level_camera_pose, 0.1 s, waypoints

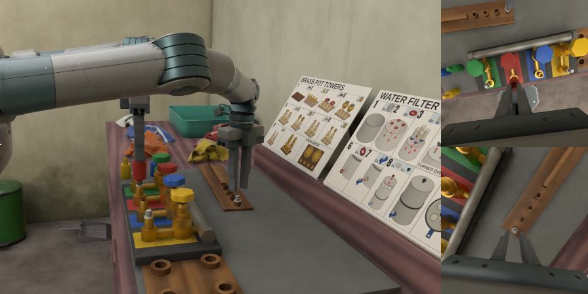R 64 378 1050, 0 100 0, 79 0 61, 28. L -199 286 999, 0 100 0, 24 0 -97, 13. Base. Camera 1277, 1 25 97, 100 -4 0
R516594512500600500579500561028 L450572500500600500524500403013 B500500500

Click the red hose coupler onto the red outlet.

R516594512500600500578500563028 L450574500500600500523500403000
